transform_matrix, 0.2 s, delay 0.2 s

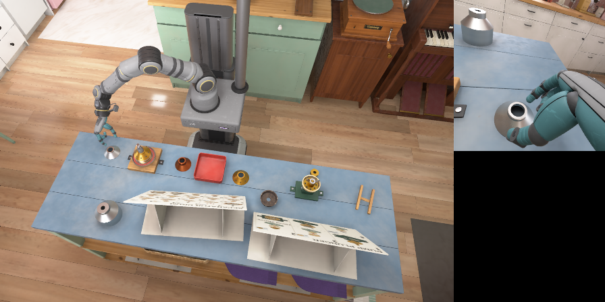R 333 -397 69, 25 40 -88, 85 -53 0, 30, tips 12 10 104, 12 68 105, 5 37 62. Base. Camera 964 264 1203, -50 -9 -86, -16 99 -1
matrix: 0.471 0.847 0.247 0.333 0.748 -0.532 0.397 -0.397 0.468 -0.002 -0.884 0.069; gripper: 0.030; thumb: 0.012 0.010 0.104; index: 0.012 0.068 0.105; middle: 0.005 0.037 0.062
base: 0.000 0.000 0.000

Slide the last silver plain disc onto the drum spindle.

matrix: 0.475 0.844 0.250 0.348 0.744 -0.537 0.397 -0.400 0.470 -0.002 -0.883 0.054; thumb: 0.012 0.009 0.104
